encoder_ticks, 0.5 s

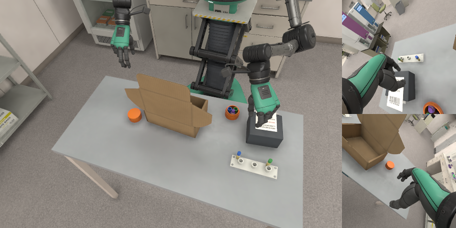R joints 27 64 -19 122 55 -71 24, 485 -263 167, 0 0 -100, 97 25 0, 73, tips 15 2 125, 24 91 125, 6 91 125, -10 40 66, -22 39 59. L joints 41 32 -24 97 10 -97 57, 580 295 128, -1 0 -100, -77 -63 1, 17, tips 15 -24 124, 15 -69 125, 7 -43 74, -10 -40 66, -21 -39 59. Torso joints 247. Base. Camera 1054 270 747, -50 -33 -80, -43 90 -9
2357,2774,1827,3432,2678,1242,2322,73,15,2,125,24,91,125,6,91,125,-10,40,66,-22,39,59,2509,2407,1770,3155,2160,946,2697,17,15,-24,124,15,-69,125,7,-43,74,-10,-40,66,-21,-39,59,247,0,0,2048

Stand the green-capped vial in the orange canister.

2357,2775,1828,3432,2678,1243,2322,73,15,3,125,24,91,125,6,91,125,-10,40,66,-21,39,59,2636,2360,1771,2820,2118,1111,2680,17,15,-24,124,15,-69,125,7,-43,73,-10,-40,66,-21,-39,59,247,0,0,2048
